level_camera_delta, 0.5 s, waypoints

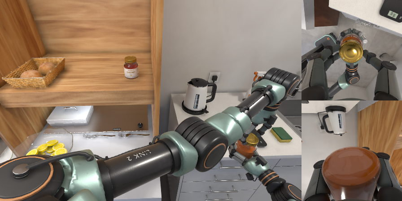R 357 553 455, -34 -1 94, -94 0 -34, 0, tips 0 -9 134, 12 7 135, -12 8 135. L 373 468 412, 0 100 0, 96 0 28, 52, tips 0 34 145, 12 -34 147, -12 -35 147. Camera 763, 0 59 81, 100 0 0

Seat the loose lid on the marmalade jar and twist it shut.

R501501499499500500500t500518489i500491497m500491497 L502499492500500500485t500474492i500522495m500523495
